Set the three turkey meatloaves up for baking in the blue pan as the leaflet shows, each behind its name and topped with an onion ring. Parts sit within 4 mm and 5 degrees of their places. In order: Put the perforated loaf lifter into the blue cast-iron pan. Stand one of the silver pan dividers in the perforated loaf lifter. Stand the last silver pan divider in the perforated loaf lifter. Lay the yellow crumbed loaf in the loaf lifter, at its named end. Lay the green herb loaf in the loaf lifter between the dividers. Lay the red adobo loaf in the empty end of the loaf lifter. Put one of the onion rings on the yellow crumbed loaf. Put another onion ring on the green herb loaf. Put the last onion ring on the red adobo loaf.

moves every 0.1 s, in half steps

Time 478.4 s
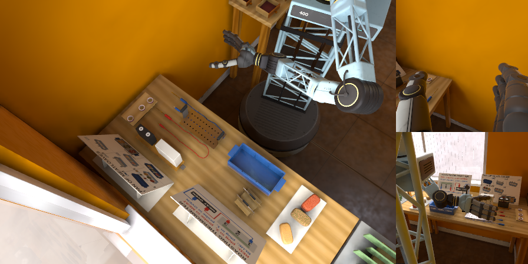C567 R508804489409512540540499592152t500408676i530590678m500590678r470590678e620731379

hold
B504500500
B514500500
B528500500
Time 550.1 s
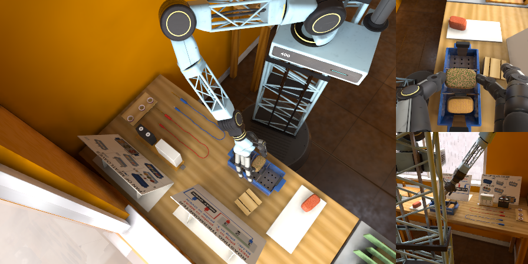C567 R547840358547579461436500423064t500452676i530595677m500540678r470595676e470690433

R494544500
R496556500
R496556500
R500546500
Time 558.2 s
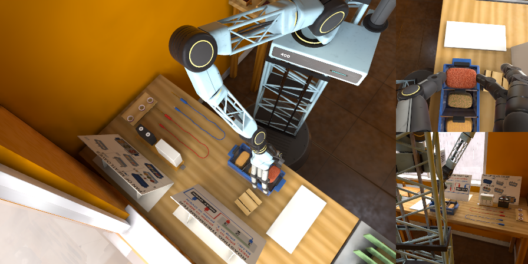C567 R563839345539586468436500423064t500453676i530594676m500541678r470597676e484680395

hold
R498522500
R496544500
R498558500
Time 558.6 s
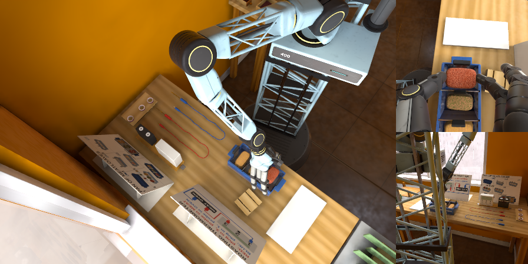C567 R562846345539586468436500423063t500453676i530594676m500540678r470597676e483685394

R498556502
R500546502
R500532500
R500524500500498502500
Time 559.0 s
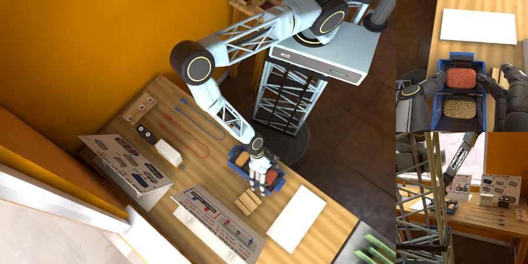C567 R563855345539586468436500423063t500453676i530594676m500540678r470597676e482695394

R498520500
R500510500
R502502502t500506499m500491498
Rt500502500m500497500
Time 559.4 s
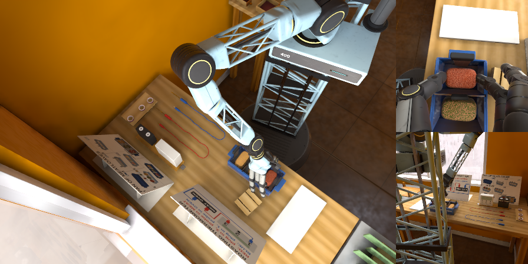C567 R562857345538587468437500423063t500453676i530594676m500540678r470597676e483698393

Rt500499500m500501500
R500500500
Rt500499500
Rt500499500i500504498m500501500r500504498
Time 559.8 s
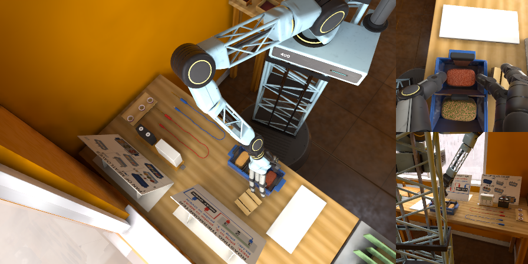C567 R562857345538587468437500423065t500453676i530594676m500542678r470597676e483698392

hold
hold
R500474502t500498500
R500444502
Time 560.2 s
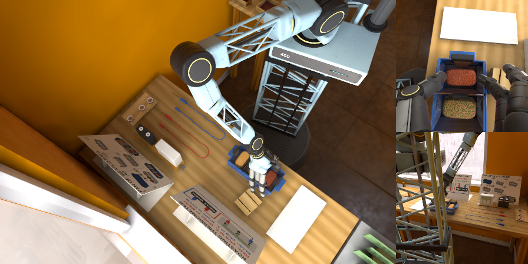C567 R562855345539587468437500423067t500452676i530597674m500543678r470600674e483696393

R494420504t500499500i500509496m500502500r500508495
R492410506t500501500i500517491r500515490
R492422506t500502500i500516491m500501500r500516489
R494444506500500498500i500515490r500514490
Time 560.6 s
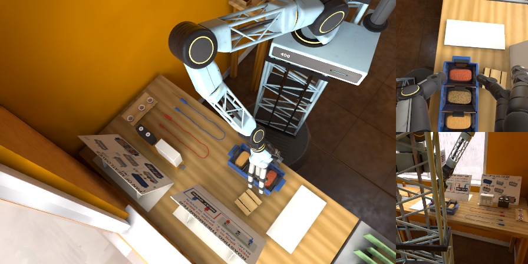C567 R561837347538587468436499423068t500452676i530614666m500544678r470615665e484678396

R496470502i500511491r500510493
Ri500508493r500507494
Rr500504497
Ri500505496
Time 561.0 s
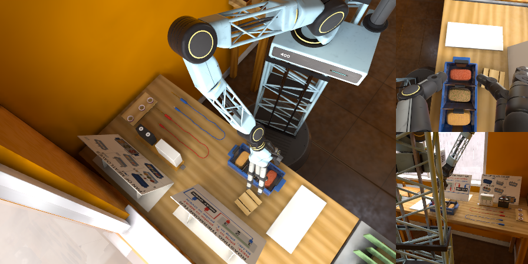C567 R560834347539587468437500423068t500453676i530620661m500544678r470622660e484674398

Rm500501500r500504496
Rt500494502m500507502
Rt500479504m500522503
Rt500464502m500536501r500504496
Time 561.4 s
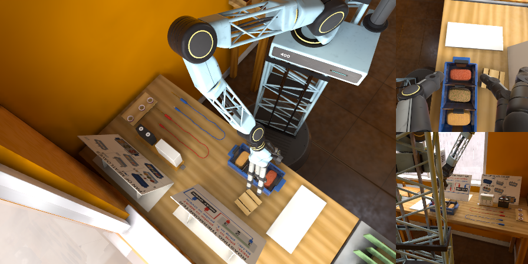C567 R560834347539587468437500423094t500441679i530623659m500558681r470622660e484674398

Rt500462498i500502498m500536498r500503497
Rt500476497m500525496
hold
Rt500492497i500503497
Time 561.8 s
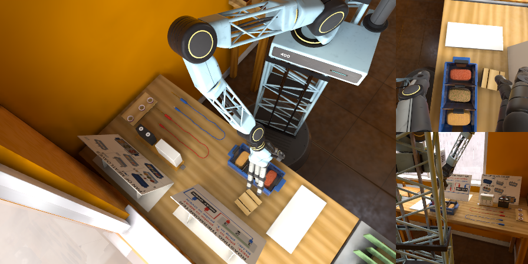C567 R560834347539587468437500423152t500411677i530622659m500589678r470621660e484674398

Rt500495498m500502500r500503497
R498500504500502500500t500498499i500502498m500498500r500504497
R482498514500508500500t500504499m500493500
R462496531500514500500t500508500m500490500
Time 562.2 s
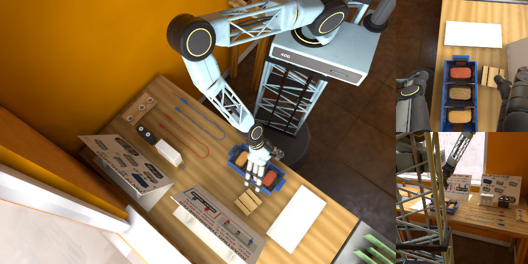C567 R559834348538587467435500424152t500410676i530622660m500587678r470623659e483674401

R439494551500526502500t500510500i500503497m500490500
R419494567500538502500t500510500m500490500
R405494577500546502500t500509500m500490500e462496629
R399496581500550502500t500508500m500490500e472490622
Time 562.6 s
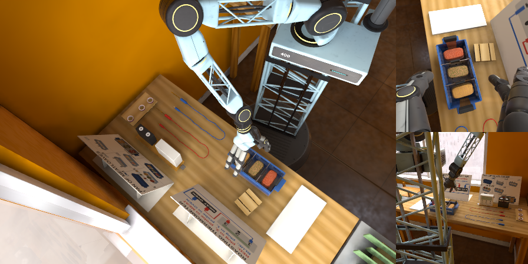C567 R539833363525587458415499448125t500423676i530621660m500572678r470625657e475673423

R399496581500552502500t500507500m500490500e480490626
R399498581500552502500t500507499m500489500e486494632
R397498583502552502500t500507499m500489500e494496630
R399500581502550502500t500507499m500489500e502498622
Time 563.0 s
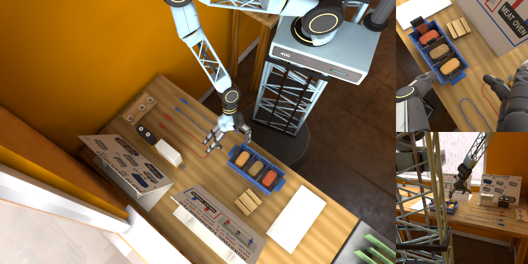C567 R517832381506588452401499485104t500431676i530621661m500559678r470625657e472671451

R399502579500550502500t500508500m500489500e508496614
R399502579502552502500t500509500m500488498e513496604
R399504579502552502500t500509500m500488493e515496594
R399506579502550502500t500510500m500488488
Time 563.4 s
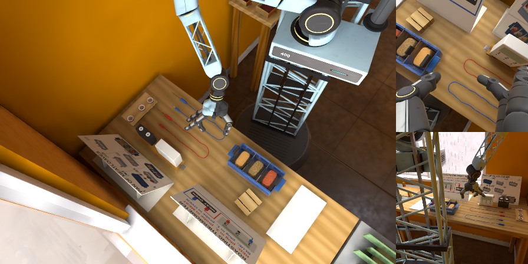C567 R494833398488588455403498523079t500440676i530621661m500543674r470625657e475670475

R399508577502550502500t500509500m500490485
R399508577502552502500t500509500m500496493
R399510577502552502500t500509496m500496494
R399512577502552502500t500510491m500497497
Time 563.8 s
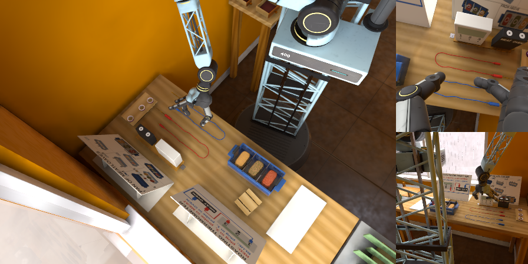C567 R472835415471589464419497558059t500451674i530621661m500534662r470625657e478670488

R399516577502552500500t500511487
R399518575502550500500t500511485
R399520575504550500500t500504493
R399524573504552500500t500501496e494514498
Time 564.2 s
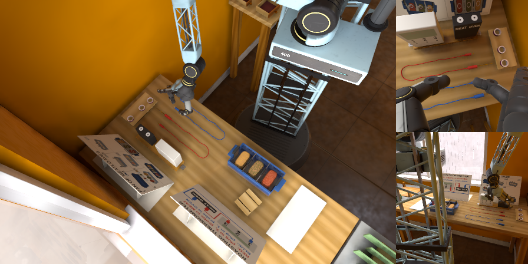C567 R452839431462589476443497582046t500463660i530621661m500533660r470625657e480671493

R399530571504552500500t500500498e490522492
R401534573504552500500t500502498e486526480
R403542571504552500500t500500503m500497499r500499501e482530470
R405550567504550500500t500502502i500501499m500493498r500495504e475544456
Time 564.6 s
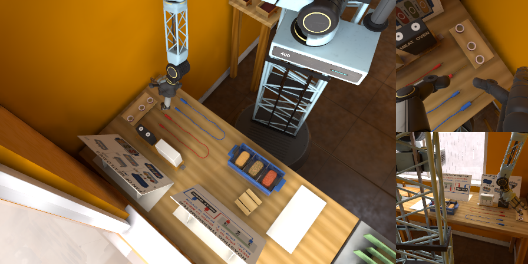C567 R427848449457590496483496599044t500463659i530621661m500531660r470624657e477677491

R413558563504550500500t500502500i500504496m500501500r500500499e473552448
R423566555502548500500m500503501r500502499e473560444
R439570543502540500500e475568446
R454568529504530500500t500500499e481568456
